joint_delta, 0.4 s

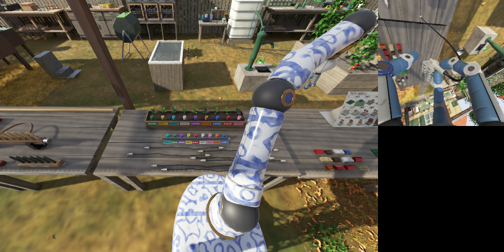R joints 10 42 -68 52 51 74 -40, 565 -411 513, 42 -35 -84, 83 -23 52, 35, tips 0 -52 146, 13 -1 144, -11 -1 143. Torso joints 588. Base. Head 0 51. Camera 14 151 826, 63 0 -78, 0 -100 0

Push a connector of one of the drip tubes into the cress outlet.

R501499501501500501500485t500500500i480500490m519499490 B493499500 E500500
